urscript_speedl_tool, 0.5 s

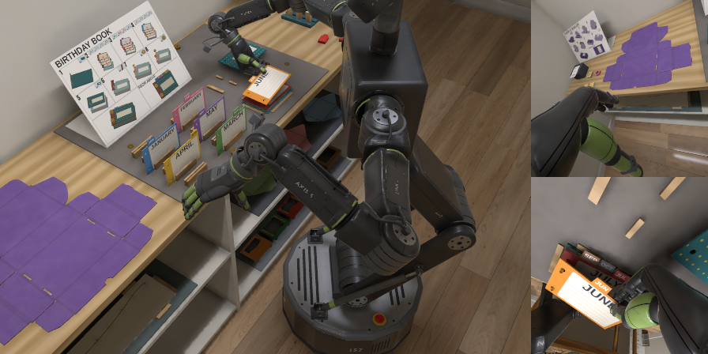R -27 1123 1552, 82 14 -56, -3 98 19, 0, tips 16 41 124, 21 52 126, 4 52 125, -12 51 122, -28 49 109. L -116 891 757, 0 100 0, 100 0 -1, 96, tips 15 12 123, 21 -106 124, 4 -106 125, -13 -107 122, -28 -104 102. Base. Camera 1990, -1 73 69, 100 2 0

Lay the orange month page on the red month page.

speedl(in_tool([0.002, 0.010, 0.003, 0.01, -0.02, 0.15]), a=5) # right
rq_move(255) # right
set_thumb([0.000, 0.000, 0.000]) # right
set_index([0.000, 0.000, 0.000]) # right
set_middle([0.000, 0.000, 0.000]) # right
set_ring([0.000, 0.000, 0.000]) # right
set_little([0.000, 0.000, 0.000]) # right
speedl(in_tool([0.000, 0.000, 0.000, 0.00, 0.00, 0.00]), a=5) # left
rq_move(0) # left
set_thumb([0.000, 0.000, 0.000]) # left
set_index([0.000, 0.000, 0.000]) # left
set_middle([0.000, 0.000, 0.000]) # left
set_ring([0.000, 0.000, 0.000]) # left
set_little([0.000, 0.000, 0.000]) # left
set_base([0.000, 0.000, 0.000])
